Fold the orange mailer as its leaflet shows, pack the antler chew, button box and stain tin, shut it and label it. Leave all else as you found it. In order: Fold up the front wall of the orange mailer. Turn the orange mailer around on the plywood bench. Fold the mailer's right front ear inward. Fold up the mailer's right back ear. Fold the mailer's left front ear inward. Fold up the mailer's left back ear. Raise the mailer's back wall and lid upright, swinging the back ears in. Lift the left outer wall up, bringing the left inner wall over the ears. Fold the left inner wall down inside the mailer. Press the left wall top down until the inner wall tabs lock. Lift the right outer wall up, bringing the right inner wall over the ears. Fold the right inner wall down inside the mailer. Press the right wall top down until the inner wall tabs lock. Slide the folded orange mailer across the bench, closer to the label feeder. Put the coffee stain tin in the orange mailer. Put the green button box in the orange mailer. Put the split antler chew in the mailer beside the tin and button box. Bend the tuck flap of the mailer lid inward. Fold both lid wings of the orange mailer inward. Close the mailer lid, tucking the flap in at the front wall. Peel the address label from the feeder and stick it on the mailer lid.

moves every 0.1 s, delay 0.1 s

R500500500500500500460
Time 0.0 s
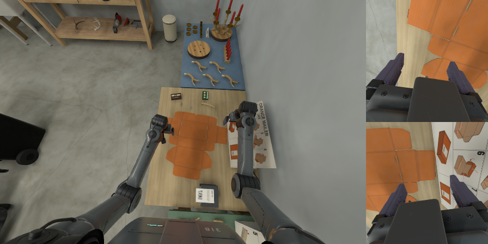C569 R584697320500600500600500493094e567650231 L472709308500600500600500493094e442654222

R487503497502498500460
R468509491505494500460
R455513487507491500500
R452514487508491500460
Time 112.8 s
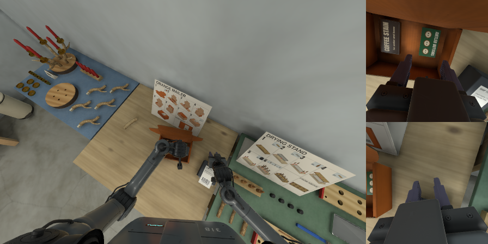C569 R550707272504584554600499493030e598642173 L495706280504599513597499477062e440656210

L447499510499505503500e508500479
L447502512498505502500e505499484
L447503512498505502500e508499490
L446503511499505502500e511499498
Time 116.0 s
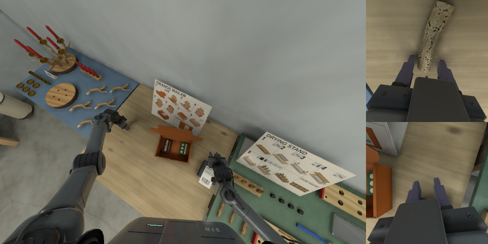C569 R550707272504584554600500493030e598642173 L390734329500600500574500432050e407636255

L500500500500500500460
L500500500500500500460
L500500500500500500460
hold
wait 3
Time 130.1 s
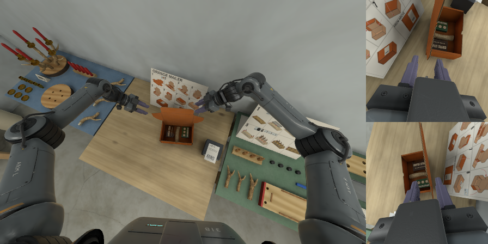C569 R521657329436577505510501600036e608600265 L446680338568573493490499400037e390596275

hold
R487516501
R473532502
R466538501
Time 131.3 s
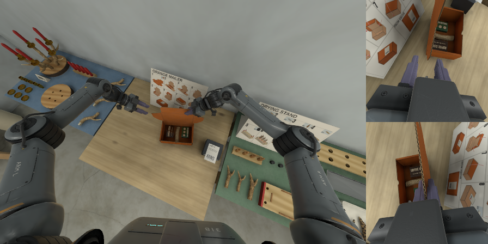C569 R507673330436577505510501600007e596608269 L446680338568573493490499400037e390596275

R500500500501500500500
R499500497507500499500
R499500495513500499500e518504487
R500501493515500499500
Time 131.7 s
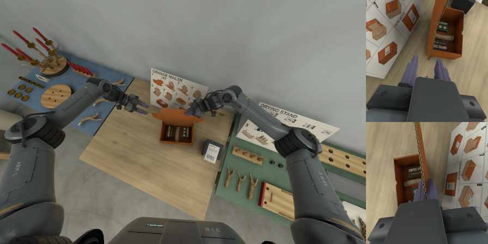C569 R506674329437576513509491599007e600609266 L445680338568573493490499400037e390596275

R500501493516500499500
R499501493517500498500
R499501493517501498500
R499501494516501499500
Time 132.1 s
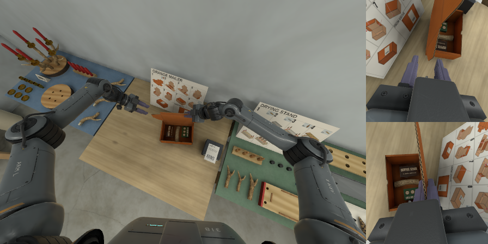C569 R506674325438572531509467594007e607612258 L445680338568573493490499400037e390596275

R500501494517500499500 L500500500
R499502495522500498500
R499503495526500498500
R500503495527501498500
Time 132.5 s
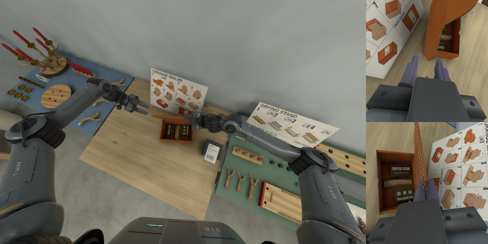C569 R506675323440561551507440580007e612618249 L445680338568573493490499400037e390596275

R500502496526501498500e504516480
R500502498526501498500e499516483
R500502499526500498500
R500503499527500498500
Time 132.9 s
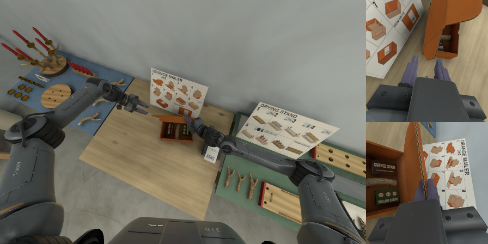C569 R506676321442540571505415552007e612625241 L445680338568573493490499400037e390596275

R500504500527501498500
R500504500526501498500
R500503500526501498500
R500503501526501498500
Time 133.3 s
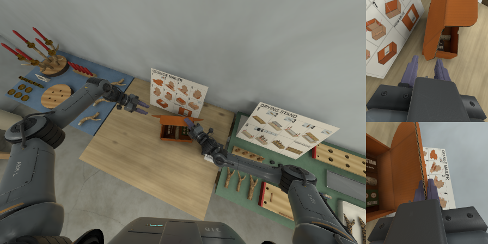C569 R506678321443512581501401516007e605634237 L446680338568573493490499400037e390596275

R500503501526501498500
R500504501526500498500
R500504500524500498500e468516500
R500502500515501499500
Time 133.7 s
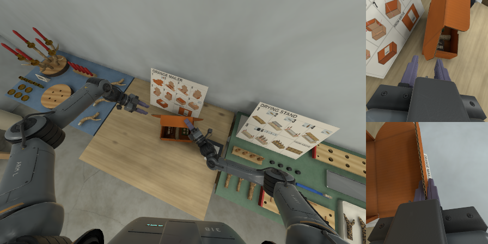C569 R506680321443483580498402478007e593642235 L445680338568573493490499400037e390596275

R500500501504501500537
R500498501493500501500
R501497502486500501500
R501496501484500501500
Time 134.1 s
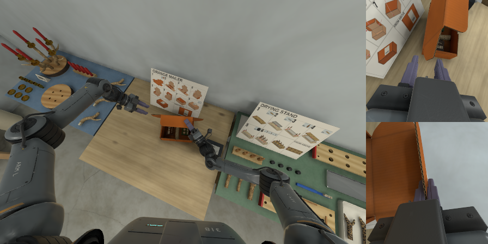C569 R506679321444488582498401485007e595640236 L445680338568573493490499400037e390596275

R500497501484500502500
R500497501483500502500
R500497500483499501500
R501497500483499501500
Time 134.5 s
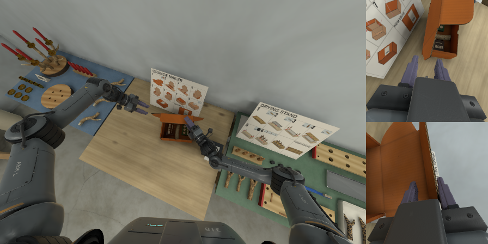C569 R506678322444508582501401511044e604635237 L445680338568573493490499400037e390596275

R501497501483500501500
R502496501484500502500
R502496501483500502500
R502496502483500501500e513483510
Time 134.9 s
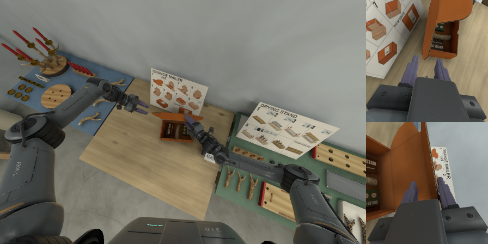C569 R506676322443527578504407536044e610629239 L445680338568573493490499400037e390596275

R504494500484500501500
R512488489486500501500
R521483478488499501500
R528480472493499501500
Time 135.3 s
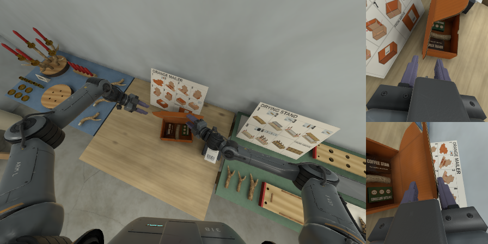C569 R512671317442543570505417555044e619620238 L445680338568573493490499400037e390596275

R531481474496499501494
R531491487488498504500
R532501502477496507500
R533508513470496507500
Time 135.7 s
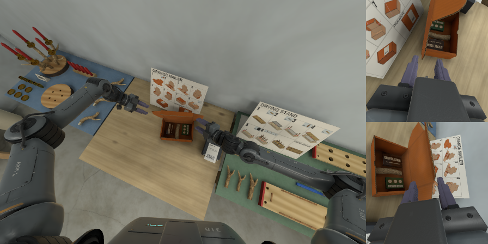C569 R525667311438551559508429570039e631607232 L445680338568573493490499400037e390596275

R532513518467497506500e501477521
R527518524466498505500
R522520529467499503500
R515520531469499501500
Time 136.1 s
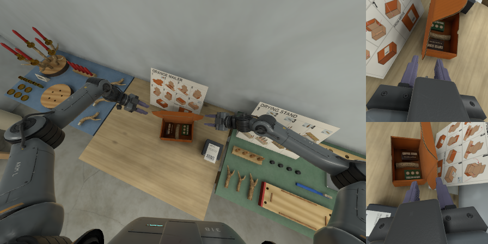C569 R538674321431568527510473596038e627601244 L446680338568573493490499400037e390596275

R511520530472499499500e458495553
R507515521480500498500e465493540
R503506510
hold
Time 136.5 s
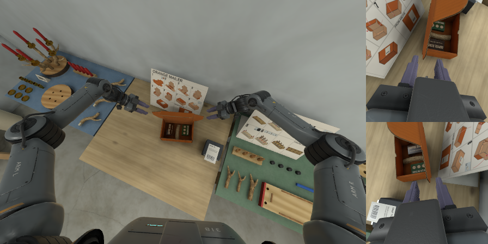C569 R541680330432573506510501600038e614600260 L445680339568573493490499400037e390596275

hold
R499501500 L501501500
R493507500504500500500 L506507499504500500500
R486515500507500499500 L513515497507500499500
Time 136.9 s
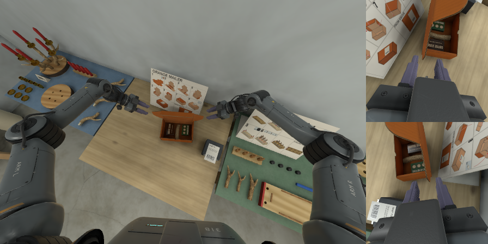C569 R540682330432573507510499600038e614601260 L447682338568573494490502401037e389597274

R478524500506500499500 L522525497505500499500
R473528503503500500462 L527529499502500500463
R482519504 L519518501
L505506501
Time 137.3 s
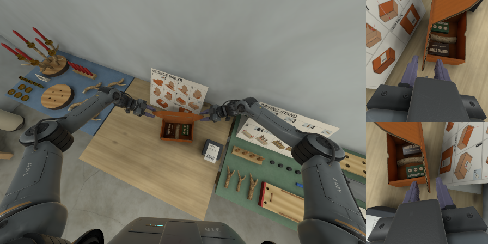C569 R531692331432573511509493599038e608607262 L456692337568573497490506401036e393603274

R500501500
hold
hold
hold
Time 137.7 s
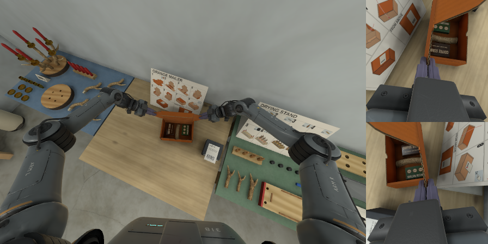C569 R531691331432573512510493599002e608607262 L456692338568573498490506401006e393604274

hold
R499501499500502500500 L500500499500498500500
R498502495500513500500 L500501494500487499500
R497502490500524501500 L501501489500476498500
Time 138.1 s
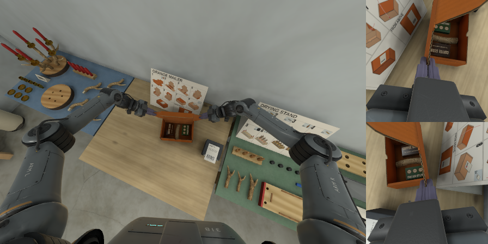C569 R531692330433573517518493598002e610609258 L456692337568573503498506400005e389605270

R495502485500529502500 L502501485500471498500
R494502487499531502500e516514471 L503501487500469498500
R493502489499531503500 L506503488499469498500
R492502490499530503500 L507503488499470497500
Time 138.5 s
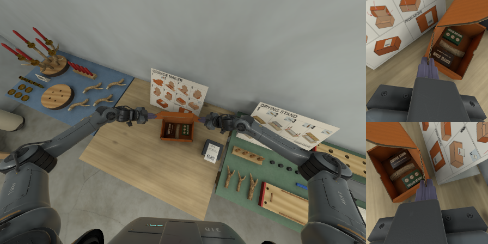C569 R529692325446571546560494580002e618615245 L457692332562571534543506410002e375610251

R491502491500530503500 L508503489499470497500
R489502493500530502500 L509502490499470497500e499511484
R488501495500529502500 L510502491499470497500
R488501496500529503500e476523499 L511502493499471498500
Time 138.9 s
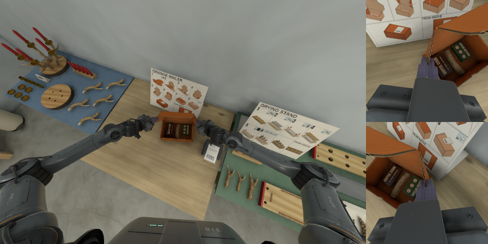C569 R525692322470569566589496545002e613626239 L460692328542569559579504439002e374616243

R488501496500529503500e471522505 L512502494499471498500
R488501498500529502500e465519512 L512502496499471497500
R487501499499530502500e459513522 L512501497500471497500
R488500499499528502500 L512501498500473498500
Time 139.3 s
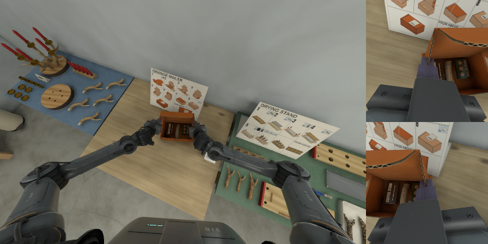C569 R519692320501568573600499500002e598633245 L465692325513568572598501481002e383628242

R493500500499516501500 L508501499499483499500
R498500500499503500528 L502501500499497499528
R505501500500488499500 L495501501500513500500e484489495
R509501500500476498500 L491501501501524502500e472478494
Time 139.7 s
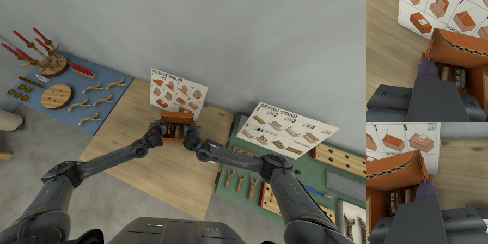C569 R519692321505569573600500493002e595634247 L466692325509569572599500487002e386630242

R512500500500471498500 L489500501500529502500e471473496
R512498500500471498500 L489499502500529502500e475472499
R512495500500472498500 L487496503500528502500e479472503
R514492498500474499500 L486493500500526501500
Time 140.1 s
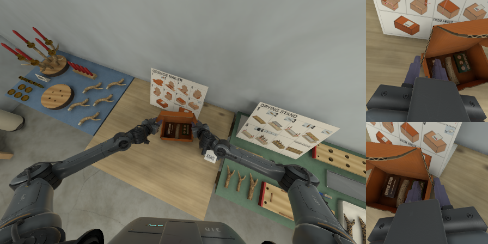C569 R524692320476569568593496536030e611629237 L461692326537569562584503446030e375618242

R516483489499481499500 L482483491500519501500
R517477482497490501470e528474492 L480477486498509499470
R514484496488501509500e516480501 L485484498487499493500
R512495515478510517500e501489513 L491495516475491487500
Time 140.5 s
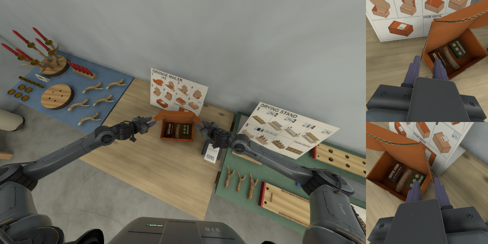C569 R530685316462572558586505551030e622619235 L453685323549572550575495434025e367607241

R511498526473514519500 L494498528470486486500
R511499524471515518500 L494499526468484488500
R510501521470516516500 L494501523467484490500
R507502520469516514500 L497502521467485492500
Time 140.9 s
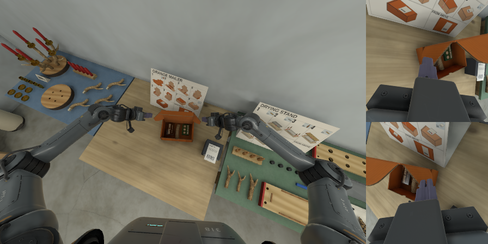C569 R535684326451580535587545519000e617617245 L450684334555580525582455465000e377609254

R496507515468516512500 L507507513467484494500
R486512507470515509500 L516512504470485496500
R487510500481509504500 L512510498481491499500
R495504499494503501500 L504504499493497500500
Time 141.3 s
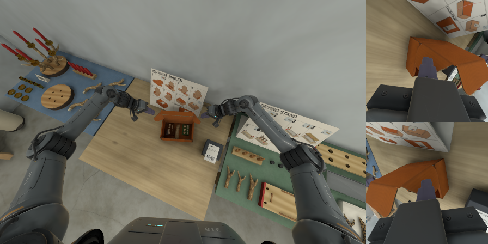C569 R532688330444582513580557481000e604618257 L455688337558582502582442503000e392611269

L499502499
hold
hold
hold
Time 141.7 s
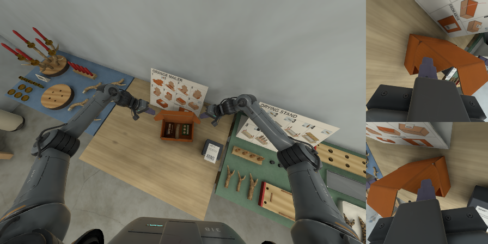C569 R532688330444582513579557480000e604618257 L455688337558582501582442504000e392611269

L500500501
L501500501
L501500501
hold
hold
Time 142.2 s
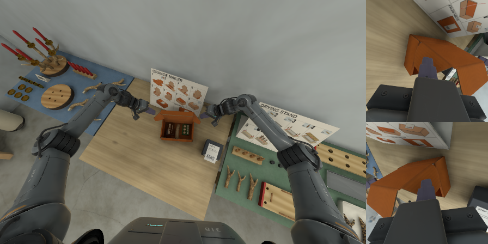C569 R532688330444582513579557480000e604618257 L455688337557582501582443504000e393611269

R493500503 L508500501
R485500506499500500500 L516500502499499500500
R482499507498499500500 L518500502498499500500
R484499506 L517499502
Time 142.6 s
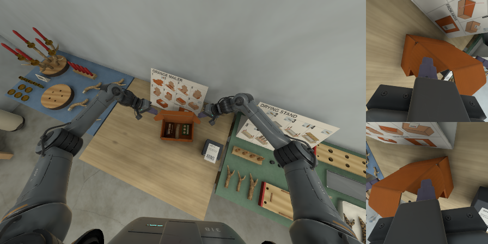C569 R526688332444582511579557480000e599618260 L460688338557582501582443506000e396612271

R487500502500500500500 L514500500501500500500
R489501498502500500500 L511500497503500500500
R489501497504500500500e503502497 L510501495503500500500
R490501496504500500500 L509501494504500500500e492502494
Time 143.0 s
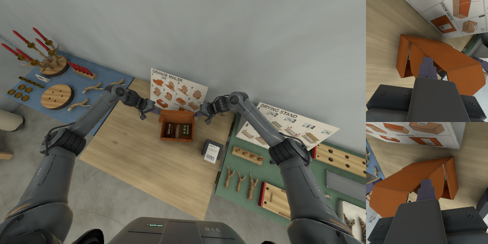C569 R522688332444582513580557482000e598618261 L465688337557582503582443504000e396613270

R494502494506500499500 L507502493506500499500
R495503491509500500500 L504502490508500498500
R495503489510500500500 L503503488510500498500
R495504489510500500500 L503504488511501498500
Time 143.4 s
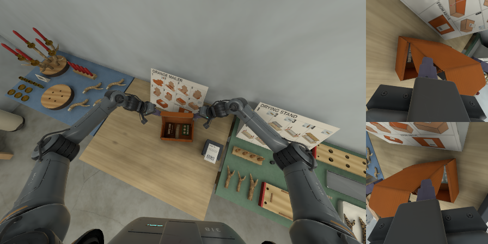C569 R521688329446581523581558488000e603621255 L465688334558581513582442498000e389615263

R495505487513499500500 L503505486513501498500
R495507485516499499500 L503506484515501498500
R494509482517500499500 L503508481517501498500
R494510483517500499500 L503510482517501498500
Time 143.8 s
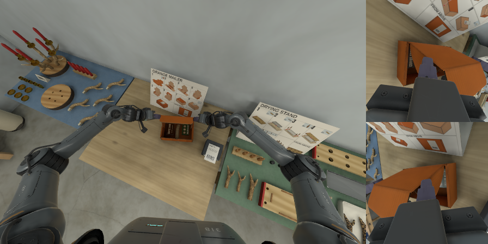C569 R521690324447574541582557502000e610625243 L465690329559574531580443484000e379617250

R494511484517500499500 L503511482517501498500
R494512485518499500500 L503511484517500498500
R494513485518499500500 L504512484517500498500
R494513486517500499500 L504513486517501498500
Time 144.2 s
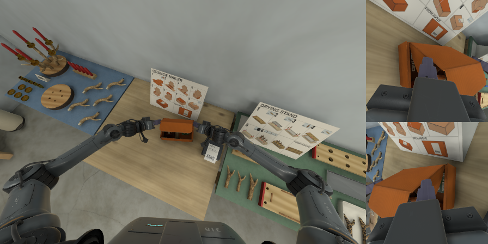C569 R520694318448562559583553517000e614630230 L464694323561562549579447470000e374620238

R495513488516500499500 L504513487516501498500
R495514489514499499500e493511486 L504513488514501498500
R495514489509499499500e493508491 L504514488509501499500
R495515490504499500500e493508494 L504514489504501499500
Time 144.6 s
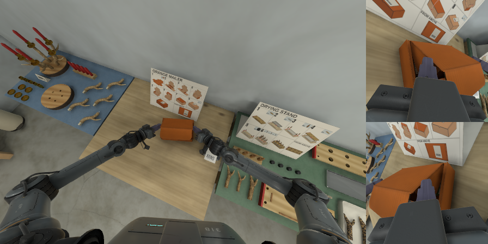C569 R520699313450550570584547526000e612634224 L464699318562551560578453459000e375624230

R495515490502499501500e493508495 L504515489502501499500
R495516491e493507496 L504516490
R495517492501499500500e492507497 L504517491501501499500
R495516493501499500500e491507497 L504516492501501499500
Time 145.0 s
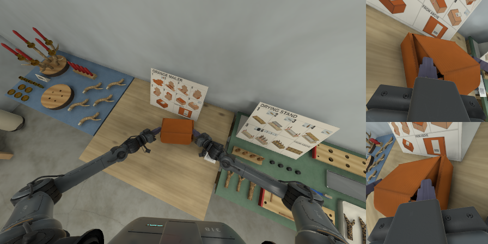C569 R519706310450548572584546528000e610637221 L463706314562548562578454458000e377627228

R495510495e494505499 L505510494
R495503497500499501500e497502500
Re498501501
hold
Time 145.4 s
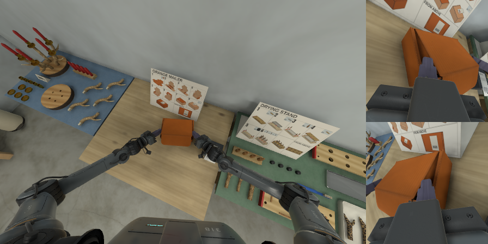C569 R519708309450548572584546528000e609638221 L464708313562548562578454458000e378628227

R498499498500499499540 L502501500
R508492499500497493540 L493501509497503501500
R518482501500493485540 L484501522494506502500
R517471506500489477540 L488500536491508504500
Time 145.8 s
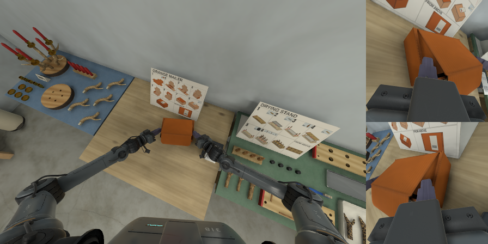C569 R523704308453554570588535532006e613634222 L460709318564551557577453456000e377626232

R508465507500485471540 L497500543488510505500
R503462506499483468536 L501499545487511505500e521491553
R503462505498482469500e504474538 L501499544487510506500e528488557
R502463505497480471500e497469548 L502500541487510506500e537487558
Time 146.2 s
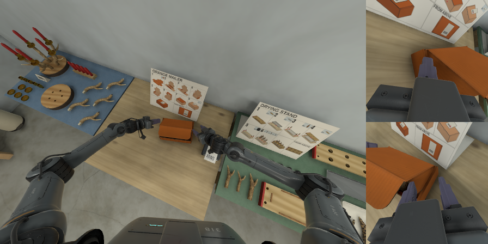C569 R525688311466573559584496554056e619623235 L460709337566565537574451454000e387623253

R501466505496480473500e488466557 L505502537487510505500e547482560
R492472507495480475500e469472562 L514507526489508505500e553484552
R478478508493479475500e448480563 L526515512491507505500e558492538
R464484507492478476500e431476565 L534524498492506504500
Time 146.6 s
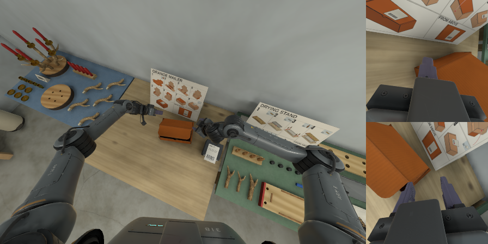C569 R521676314481587545557473578056e607611260 L467712348565574516571448452000e410617275

R456488507491478478500e422461562 L538526493494504503500
R453491508491480480500e419452551 L528518494496503503500
R452493508491481482500e417450537 L512508497
R450496506492485487500e422457522
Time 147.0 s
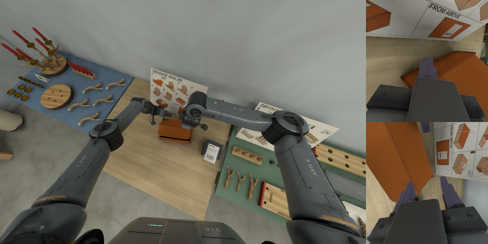C569 R501672318497596529520472594056e572592283 L479719346563577508570447452000e431618279

R448500504494490492500e428466509
R463502501497494496500e448477502
R484500500e479490500
R498500500e497500500 Le498501500
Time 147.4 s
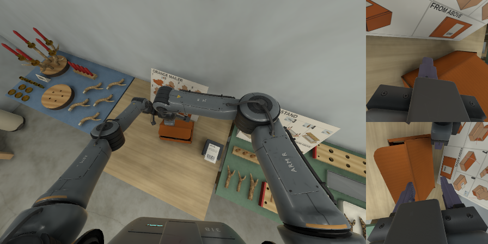C569 R485671319502597524508476597056e551581285 L479719346563577508570447452000e430618279

hold
hold
hold
hold
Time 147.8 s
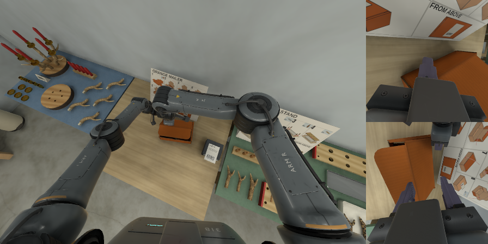C569 R486672319502597523508476597056e551582285 L479719346563577508570447452000e430618279

hold
hold
R500500499
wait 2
R500501499 L500500499
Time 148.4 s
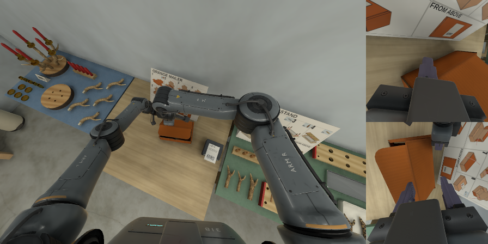C569 R486672319502597524508476597056e551582285 L479719346563577508570447452000e430618279

R499507493500501500500e495498500 L500500495500502500500
R497514487500503500500e493500499 L500500492500504500500
R496517485500503500500e493506498 L501500490500504500500
R497517484500503500500e494509498 L501500490500504500500
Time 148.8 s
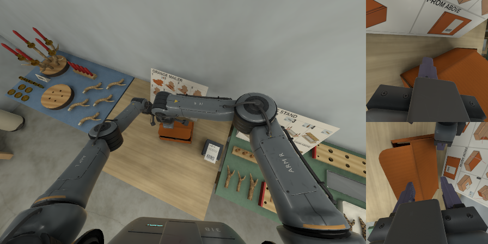C569 R485677314503597523512476596056e549583285 L479720343563577505568448449000e428619279

R496517484500503500500
R496517485500503500500 L500501497
R497518487
R498520489
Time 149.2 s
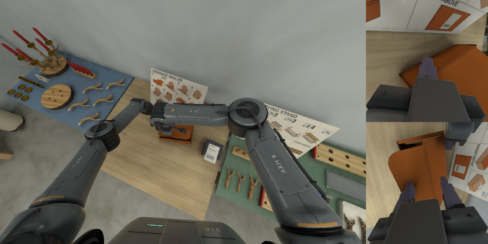C569 R483685308504597523515476596056e547588283 L479719342563577504567448448000e426619279

R499522491
R500522494
R500522497
R501521501
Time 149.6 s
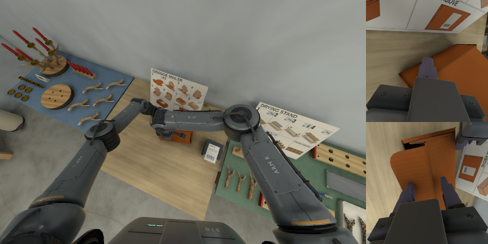C569 R483694305504597523515477596057e545594282 L479719342563577504567448448000e426619279

R501518506
R502514509
R502511511
R502507512
